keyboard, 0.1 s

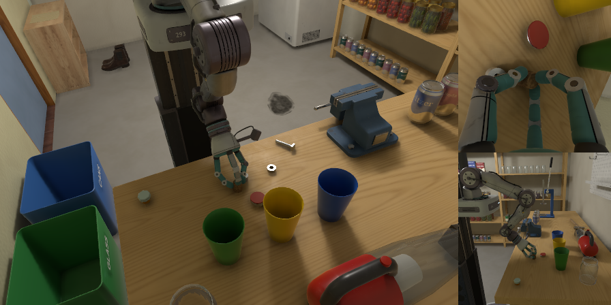R -19 578 501, 28 70 -65, -70 -32 -64, 15, tips 0 -17 122, 7 4 119, -15 9 122. Camera 609, -5 69 73, 100 7 0

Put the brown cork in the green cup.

> r8 s3 x15
